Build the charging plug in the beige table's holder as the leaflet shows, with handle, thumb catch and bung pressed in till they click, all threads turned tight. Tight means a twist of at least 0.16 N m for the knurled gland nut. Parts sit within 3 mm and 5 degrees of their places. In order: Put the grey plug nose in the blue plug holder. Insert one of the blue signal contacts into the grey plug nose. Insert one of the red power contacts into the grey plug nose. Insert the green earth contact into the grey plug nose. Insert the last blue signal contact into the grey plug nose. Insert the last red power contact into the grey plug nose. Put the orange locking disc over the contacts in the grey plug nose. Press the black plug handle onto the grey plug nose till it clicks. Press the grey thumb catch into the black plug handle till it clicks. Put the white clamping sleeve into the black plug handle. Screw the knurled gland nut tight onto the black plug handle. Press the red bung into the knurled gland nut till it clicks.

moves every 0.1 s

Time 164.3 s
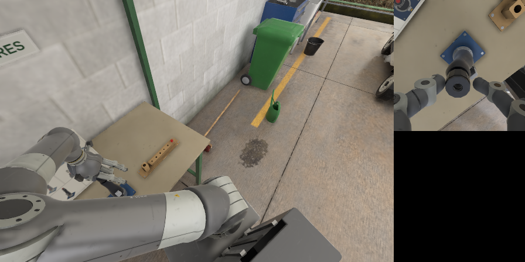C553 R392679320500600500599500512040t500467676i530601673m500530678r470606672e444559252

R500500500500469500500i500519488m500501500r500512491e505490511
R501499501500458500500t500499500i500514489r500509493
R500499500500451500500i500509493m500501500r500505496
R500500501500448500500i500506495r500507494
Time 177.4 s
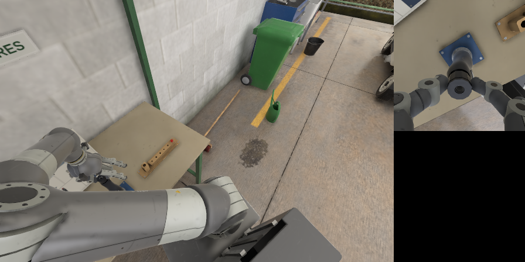C553 R392679320500600500595500530029t500473675i530602673m500525677r470598675e444557254

R500500500500507500500t500528488i500499500r500501500
Ri500497501m500460480r500498501
Rr500497502
Ri500496502r500497501
R501499500500501500500
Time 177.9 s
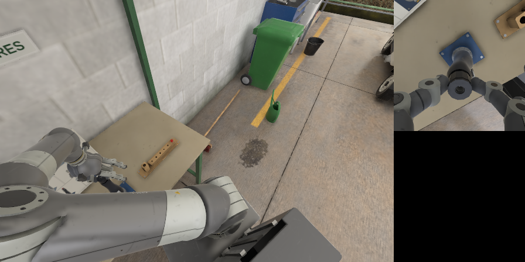C553 R392680320500600500596500526028t500474675i530598675m500525677r470596676e444558254

R501499500500504500500i500496502
R500500500500507500500
hold
hold
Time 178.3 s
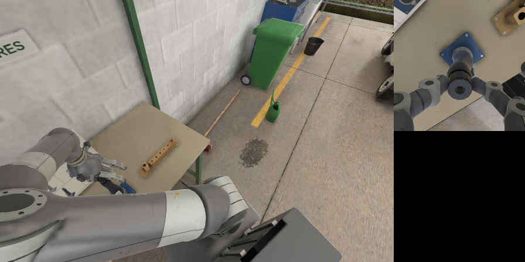C553 R392680320500600500598500521028t500474675i530595676m500525677r470595676e444559253

hold
R501499500500504500500
R501499500500506500500
R500500500500505500500
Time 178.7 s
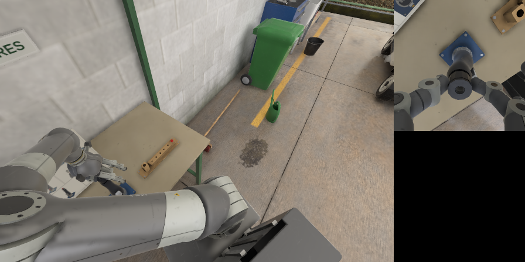C553 R392680320500600500599500516028t500474675i530595676m500525677r470595676e443559252

hold
hold
R500499500500505501500
R500499500500510501500
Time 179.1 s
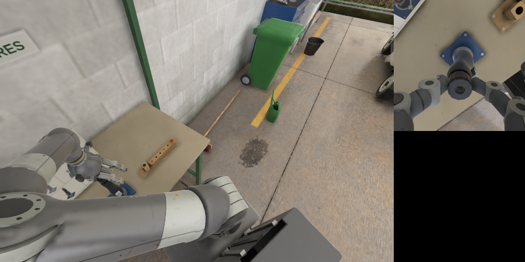C553 R392680320500600500599500511028t500474675i530595676m500525677r470595676e443560252

hold
R500500500500503500500
hold
hold
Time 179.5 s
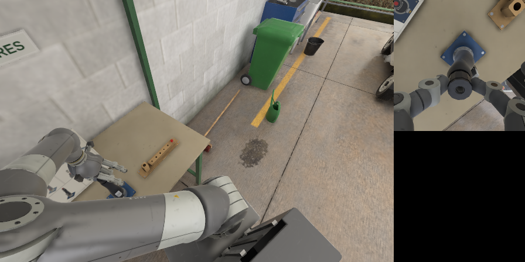C553 R392680320500600500600500507028t500474675i530595676m500525677r470595676e443560251

R501499500500504500500
R501499500500508500500
hold
hold
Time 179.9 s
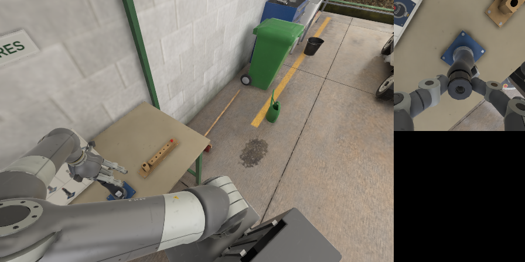C553 R392680320500600500600500501028t500474675i530595676m500525677r470595676e443561250

hold
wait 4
R500499500500505500500
R500499500500508500500
hold
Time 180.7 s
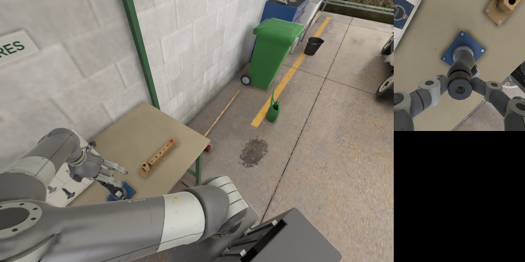C553 R392680320500600500600500496028t500474675i530595676m500525677r470595676e442562250

hold
Rt500521492m500465484
R500499500500502500500t500512498i500504498m500478492r500504498
Rt500487508i500514492m500504505r500514493
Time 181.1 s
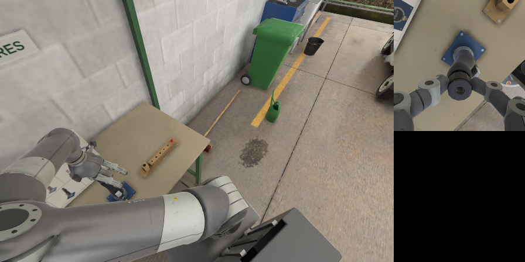C553 R392679320500600500600500494029t500473676i530597676m500525677r470597675e442562250

Rt500454507i500517491m500538507r500520489
Rt500443502i500516490m500559502r500521486
Rt500447495i500516489m500550498r500516489
Rt500467492i500512490m500532494r500511491
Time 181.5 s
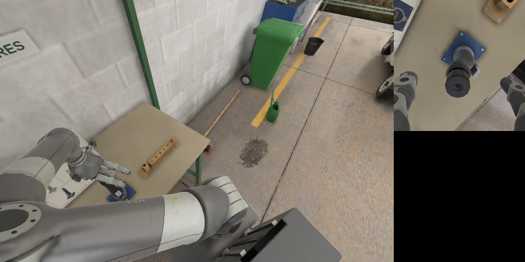C553 R392679320500600500600500493136t500419680i530618663m500578682r470620661e442562249

Rt500483494i500510492m500517495
Rt500493497r500503497
R501500501t500500498m500499498
R505500506500498500500t500510499m500489499
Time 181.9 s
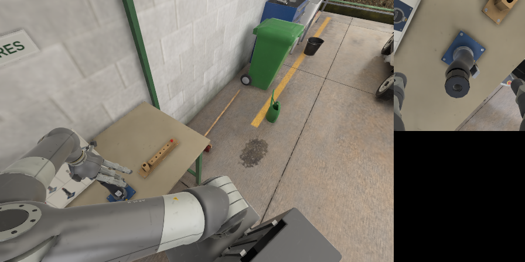C553 R393679320500600500600500494152t500411677i530624658m500586678r470624657e442562250

R510500514500496500500m500488500
R516500523500492500500t500511500m500489500
R520501530499488500500t500509500m500488500
R521501535500484500500t500508500m500488500
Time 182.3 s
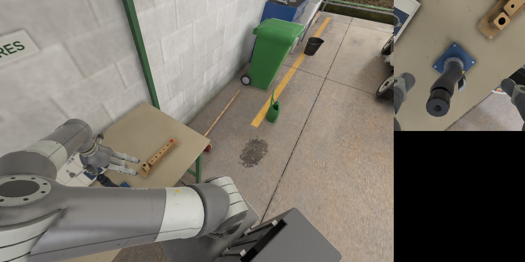C553 R400680331500600500600500509124t500424677i530625657m500571678r470624657e442559257

R521502536500480500500t500506500m500488500
R521503533500476500500t500506499m500488500e500493530
R521504530500474499500t500507499m500488500e502493528
R522506528501474499500t500508499m500488500
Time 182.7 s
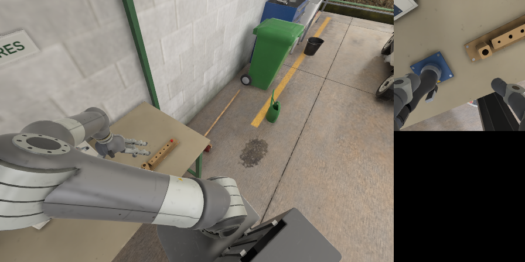C553 R409682346501600500589499545102t500431676i530625657m500556678r470624657e443555271

R522506527501474500500t500509500m500488500
R522507526500473500500t500509500m500488494
R522507525500473500500t500510500m500488489
R522509524501474499500t500510500m500487483
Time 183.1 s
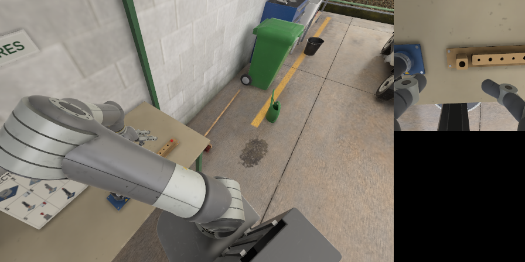C553 R419685357501600501563499578076t500441676i530625657m500540670r470624657e446552285

R522509522501474500500t500510500m500489487
R522509522501474500500t500509499m500489492
R523510522501474500500t500512493m500491498
R522511522500473500500t500512488m500495500
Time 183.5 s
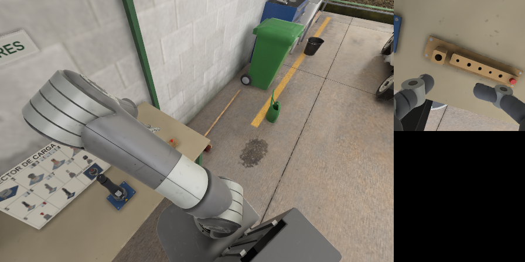C553 R429690367501600502526498597051t500454673i530625657m500528660r470624657e450550298

R522511523500473500500t500512484m500497500
R521512523501474500500t500512487
R521513523501474500500t500509492
R521513524501473500500t500507497
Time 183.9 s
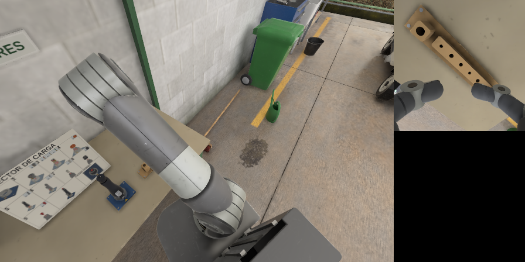C553 R438695378500600503484497599035t500468657i530625657m500526660r470624657e455551312

R521513524501474500500t500506500e513506530
R521514524500474500500t500497503i500499501m500493497r500498502e513507530
R520516524500474501500t500503501i500500499m500499500r500501500e516508532
R520517524501474501500t500502500
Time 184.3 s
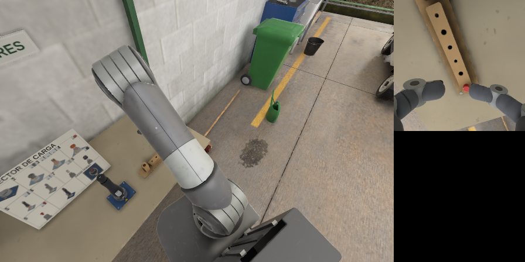C553 R447702389498600503446497584030t500470659i530623659m500523659r470625657e462554326

R519518523501475500500
R518520521500478500500i500505496
R516523520500481501500i500505496m500501500
R514526517501486501500
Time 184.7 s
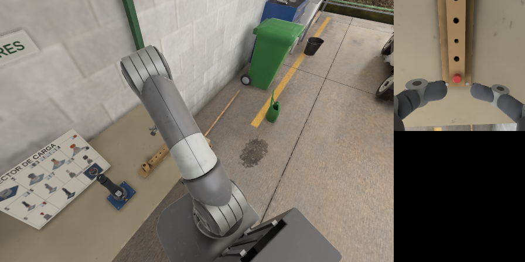C553 R455712398497600502422497562030t500472658i530624658m500525660r470625656e469561340

R512528514501491501500
R506525508501495500500
R503520503500497500500
R501510500
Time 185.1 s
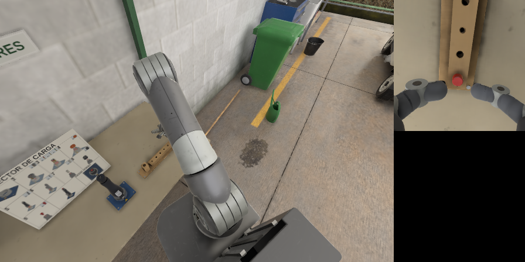C553 R458722401497600502417496555030t500472658i530625657m500525660r470625656e471569349

R501503500
hold
hold
hold
hold
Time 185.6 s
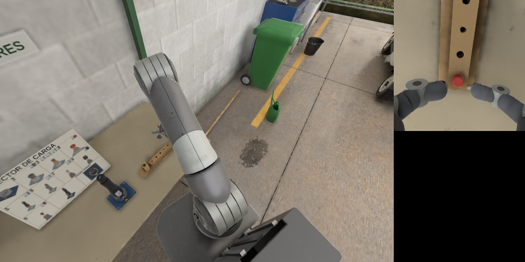C553 R458723401496600502417496556030t500472658i530625657m500525660r470625656e471569349

R500503500
R500507500
R500509500
R499508500
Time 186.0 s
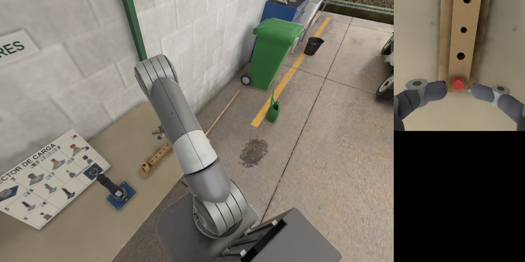C553 R458725401497600502417496556030t500472658i530625657m500525660r470625656e471571350

R499506500
R500504500
R501502500
hold
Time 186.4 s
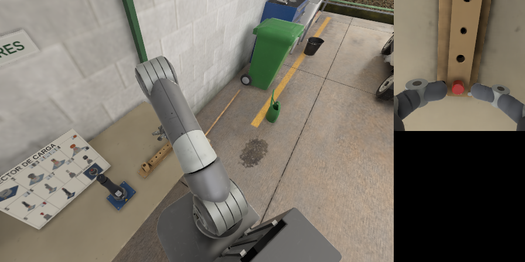C553 R458727401497600502417496556030t500472658i530625657m500525660r470625656e471573351

R500500500
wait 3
Rt500505500m500495500
R500501500
Rt500505500m500495500
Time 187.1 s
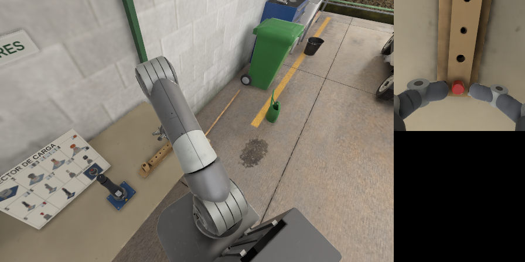C553 R457727401496600502417496556024t500475658i530625657m500522660r470625656e471573351

Rt500504500m500495500
Rm500495500
Rt500503500m500495500
Rt500503500m500495500
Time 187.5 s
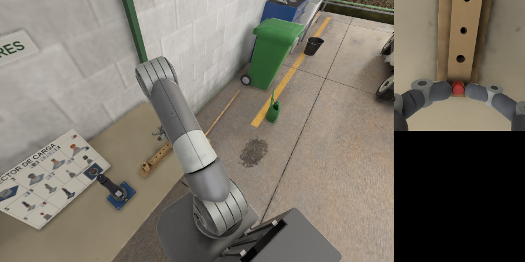C553 R457727401496600502417496556016t500478658i530625657m500517660r470625656e471573351

Rt500504500m500495500
Rt500501498i500499501m500496498r500498501
Rt500506496i500496504m500490494r500495504
Rt500510493i500493506m500484489r500493506
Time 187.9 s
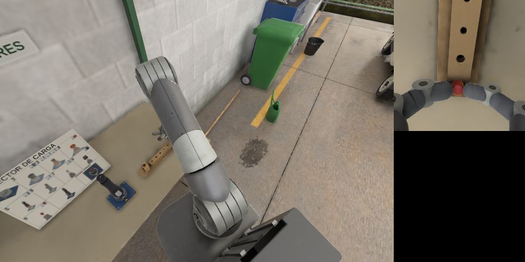C553 R457727401496600502417496556012t500479658i530624658m500515660r470623658e471573351

Ri500492507m500483490r500492506
Rt500511494i500492506m500482490r500492506
Rt500511495i500492506m500483491r500492506
Ri500492506r500492505
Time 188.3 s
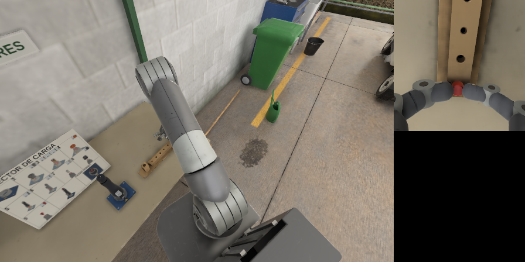C553 R457727401496600502417496556010t500480657i530614666m500514659r470614665e471573351

Ri500492505r500492505
Ri500493505r500492505
Ri500496502r500492505
R500496500i500496502r500492505
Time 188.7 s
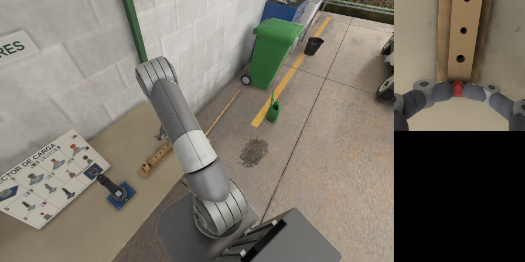C553 R457727401496600502417496556010t500481657i530607671m500514659r470604671e471573351

R500489500i500500499r500491504
R499478498
R495466494
R489460487
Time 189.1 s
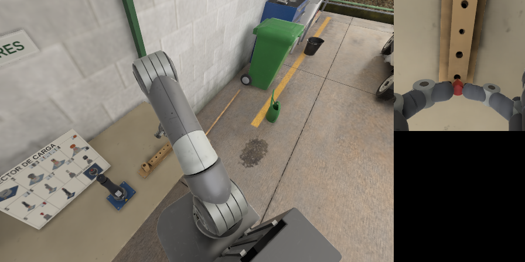C553 R456718400496600502417496556010t500481657i530601675m500514659r470595675e472565346

R483460480500501499500
R478463473
R475466469r500499501e488475462
R474469467
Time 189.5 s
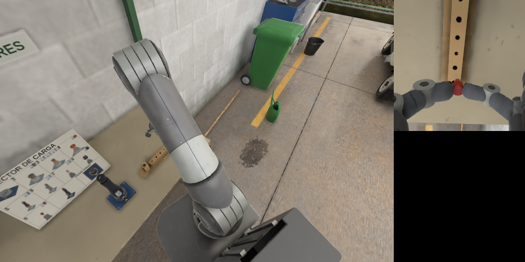C553 R447701389497600503418496556010t500481657i530601674m500514659r470595676e468552331

R472472466499501499500
R471475465
R470476465
R470477464499500499500
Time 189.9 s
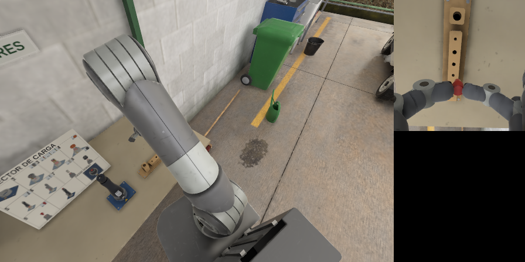C553 R435689373497600502418496557010t500481657i530601674m500514659r470594676e466544315

R469478463499501499500
R469479463499501499500
R470480463
R469480463499500499500
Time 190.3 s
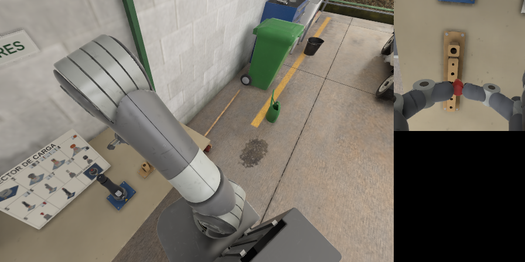C553 R421679356499600502419498558010t500481657i530601674m500514659r470594676e465539302

R469480462499501499500
R469480462
R469481462
R469484462499501500500
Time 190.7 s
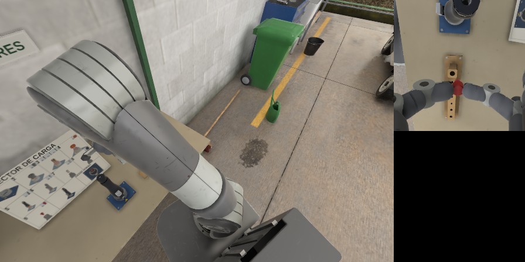C553 R407671339499600501419499559010t500481657i530601674m500514659r470594676e466537292

R468490461e491503481
R469498464499500499500
R474504469
R482508479
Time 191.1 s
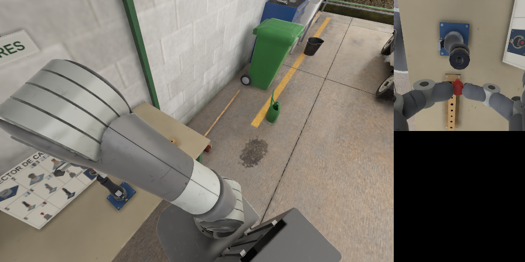C553 R394669323501600500420500560010t500481657i530601674m500514659r470594676e461539284

R492511490
R498510497
R500505499
hold
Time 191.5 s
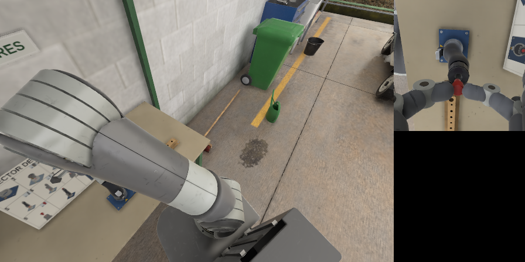C553 R392673320501600500420500560010t500481657i530601674m500514659r470594676e458541284

hold
hold
R499501500499500502500
R498502499499500503500
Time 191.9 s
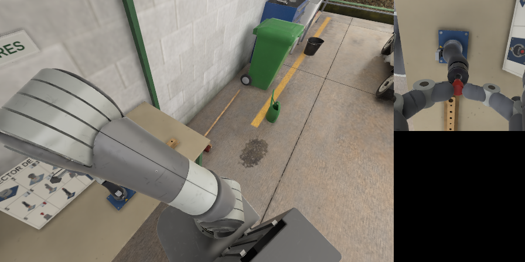C553 R391673320499600500420500560010t500481657i530601674m500514659r470594676e459541284

R500503499
R500504500
R500505500
R500505500
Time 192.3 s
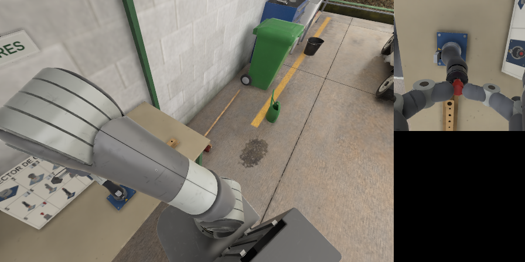C553 R391675320498600499420499560010t500481657i530601674m500514659r470594676e458541284

R501506500
R501507500
R501508500
R501509500
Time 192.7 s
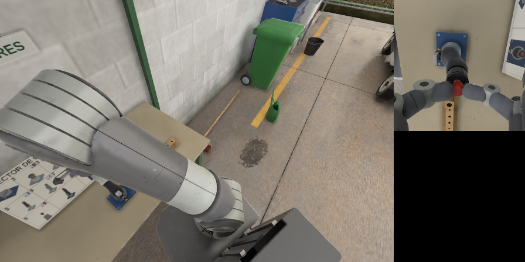C553 R391676320498600499420498560010t500481657i530601674m500514659r470594676e457542285

hold
hold
hold
R501503499t500507497i500505497m500487494
R501500499t500502499i500502499m500496498
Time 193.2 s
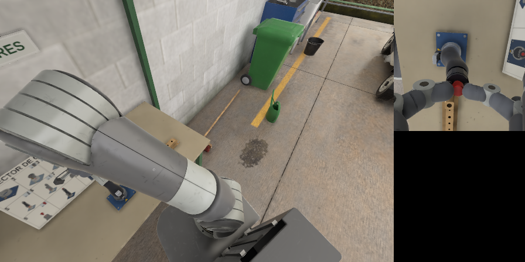C553 R391677320498600499420498560010t500480657i530602674m500514659r470594676e457542285

Rt500499500i500500501m500501500
R500500500t500498500i500499500m500502500
R500497500t500497500m500503500
R500494499500500499500t500496500i500498501m500503500
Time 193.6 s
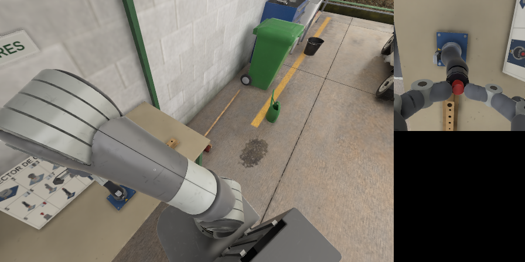C553 R391676320498600499420499560016t500478657i530601674m500517659r470594676e458541285

R500492499t500496500i500502499m500505500r500506497
R500492500501500499500t500498500i500513492r500516491
R501493500i500515490m500503501r500520489
R500495499500500499500m500502501r500520488
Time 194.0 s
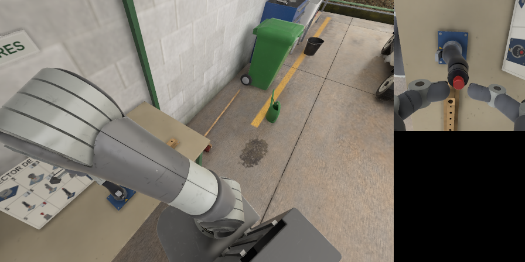C553 R391673320499600500420499560022t500475657i530612668m500521659r470611668e459540284

Rt500500501i500509493r500515489
R500500500i500511491r500510492
hold
Rr500503497
